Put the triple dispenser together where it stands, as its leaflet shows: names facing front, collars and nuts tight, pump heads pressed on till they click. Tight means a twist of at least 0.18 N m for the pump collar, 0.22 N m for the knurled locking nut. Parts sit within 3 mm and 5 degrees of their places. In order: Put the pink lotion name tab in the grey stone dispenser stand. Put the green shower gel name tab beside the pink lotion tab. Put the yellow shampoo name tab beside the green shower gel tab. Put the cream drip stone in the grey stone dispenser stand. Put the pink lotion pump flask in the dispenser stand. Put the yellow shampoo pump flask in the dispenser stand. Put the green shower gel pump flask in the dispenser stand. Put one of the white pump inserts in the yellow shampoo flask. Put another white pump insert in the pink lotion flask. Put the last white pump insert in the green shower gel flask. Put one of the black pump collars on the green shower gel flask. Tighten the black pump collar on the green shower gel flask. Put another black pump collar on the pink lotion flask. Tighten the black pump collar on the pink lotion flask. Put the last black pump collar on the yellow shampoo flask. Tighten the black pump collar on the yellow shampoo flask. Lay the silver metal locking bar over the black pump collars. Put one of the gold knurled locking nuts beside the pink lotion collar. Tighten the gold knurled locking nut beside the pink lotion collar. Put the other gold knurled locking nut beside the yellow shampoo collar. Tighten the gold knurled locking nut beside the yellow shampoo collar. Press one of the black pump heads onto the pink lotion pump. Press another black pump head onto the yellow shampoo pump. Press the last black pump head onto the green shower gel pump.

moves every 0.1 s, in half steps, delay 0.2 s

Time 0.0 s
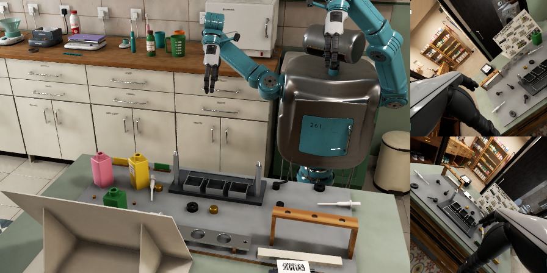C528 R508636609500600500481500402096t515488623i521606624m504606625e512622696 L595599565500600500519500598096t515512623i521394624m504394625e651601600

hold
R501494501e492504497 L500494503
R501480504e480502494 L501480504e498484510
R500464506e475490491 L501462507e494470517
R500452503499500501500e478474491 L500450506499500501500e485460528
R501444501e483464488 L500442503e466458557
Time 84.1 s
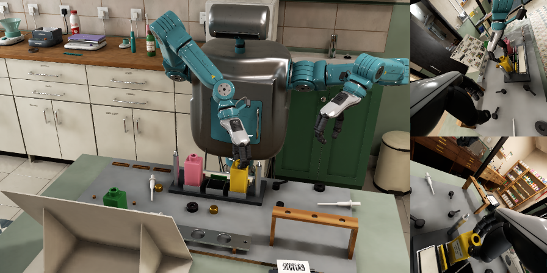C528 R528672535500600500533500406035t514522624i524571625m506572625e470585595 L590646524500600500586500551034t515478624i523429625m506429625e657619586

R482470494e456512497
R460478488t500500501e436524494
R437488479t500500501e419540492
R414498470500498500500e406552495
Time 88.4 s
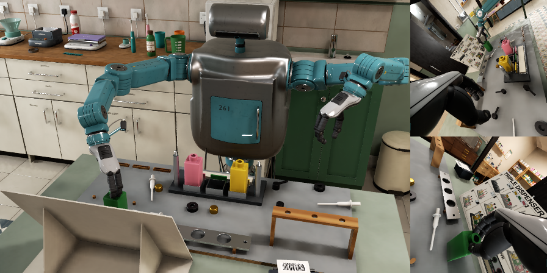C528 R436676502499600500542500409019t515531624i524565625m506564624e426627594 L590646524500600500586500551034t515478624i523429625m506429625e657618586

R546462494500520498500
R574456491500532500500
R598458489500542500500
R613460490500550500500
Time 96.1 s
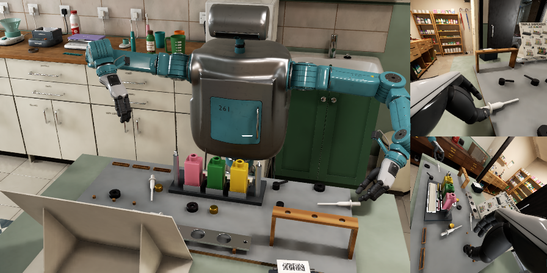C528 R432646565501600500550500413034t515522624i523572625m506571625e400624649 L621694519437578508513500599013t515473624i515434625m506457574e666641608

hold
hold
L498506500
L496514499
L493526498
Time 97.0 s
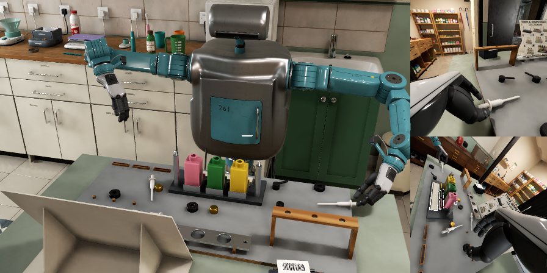C528 R431646565500600500551500414034t515522624i523572625m506571625e400624649 L619700519437578509514500599013t515473624i515434625m506457574e666640605

L500504500
hold
hold
Lt500497500i500502500
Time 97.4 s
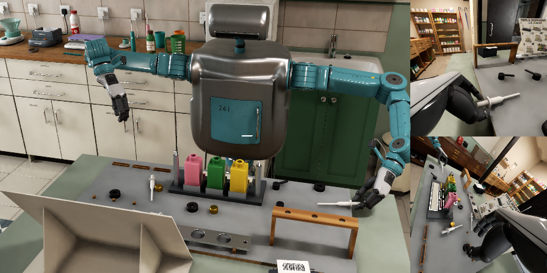C528 R431646565500600500551500414034t515522624i523572625m506571625e400624649 L619702519437578509514500599013t515473624i515434625m506457574e665640604

L500502500t500495500i500504500
Lt500495500i500505500
Lt500496500i500505500
Lt500496500i501505500
Lt500496500i501505500
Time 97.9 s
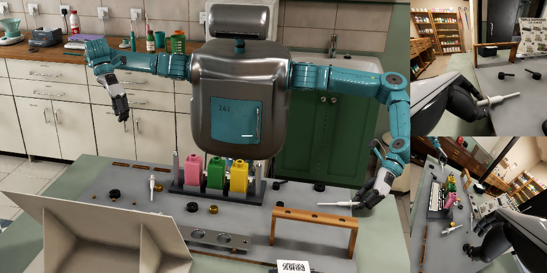C528 R431646565500600500551500414034t515522624i523572625m506571625e400624649 L619702519437578509514500599007t515469624i515438625m506457574e665640604

Lt500496500i501505500
Lt500499500i500501500
Lt500495498i500505498m500500499
L498498500t501490496i501509496m500500497
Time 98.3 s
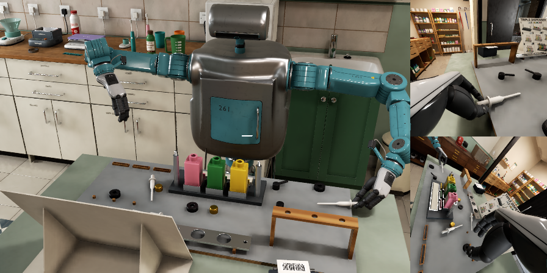C528 R431646565500600500551500414034t515522624i523572625m506571625e400624649 L619702519437578509514500599002t515466625i516442626m506457574e665640604

L498494500t501488496i502511496
L498484500m500500497
L490466502499502494500m500500497
L478444504497504488500m500500497
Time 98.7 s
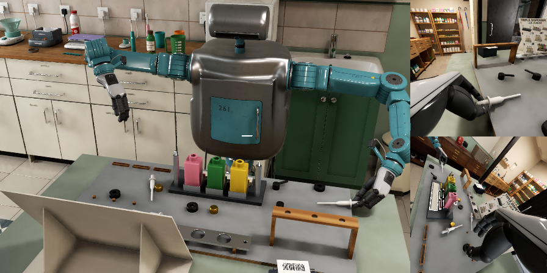C528 R431646565500600500551500414034t515522624i523572625m506571625e400624649 L619701519437578509514500599000t515465624i516443625m506456572e665640605

L467422507495506481500m500500497
L454406508493508473500
L447396510491508465500m500500497
L442394509491508463500
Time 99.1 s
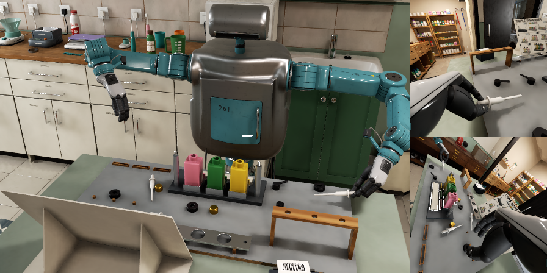C528 R431646565500600500551500414034t515522624i523572625m506571625e400624649 L613688520447584509518501598000t515465624i516443625m506456568e666639607

L442392509491508463500m500500497
L440392509493508463500
L439394512493508463500m500499498
L439396512491510463500
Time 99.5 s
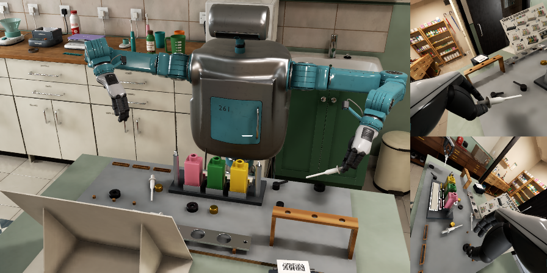C528 R431646565500600500551500414034t515522624i523572625m506571625e400624649 L602665522472596505524502597000t515464624i516443625m506456565e664633598

L437402512491510463500
L431412514491510463500e440426420
L417432515491510463500e427418424
L404454519489510464500e413420427
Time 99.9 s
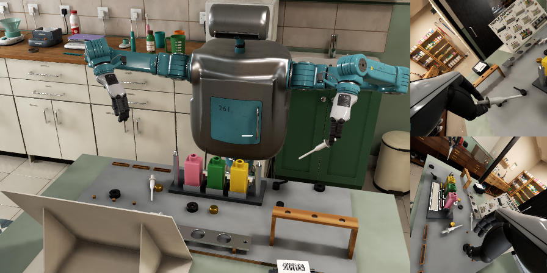C528 R431646565500600500551500414034t515522624i523572625m506571625e400624649 L590643524500600499531501595001t515464624i516443625m506455564e654620581

L392478521489510464500e395424430
L384494523487510464500e380428436
L378506525485510465500e366436444
L378512525483510465500e354446455
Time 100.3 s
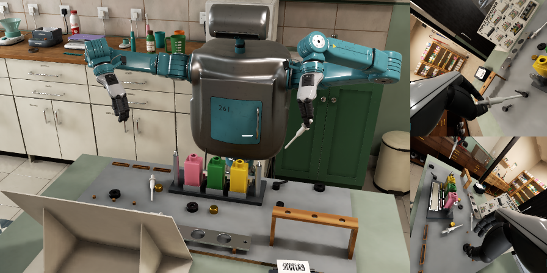C528 R431646565500600500551500414034t515522624i523572625m506571625e400624649 L569635528527596489538500593001t515464624i516443625m506455564e633604566

L378516523483510465500e346438480
R500500500 L380520524483510467500e343432507
L395518525484510471500e355446523
L412516520488508476500e377474521
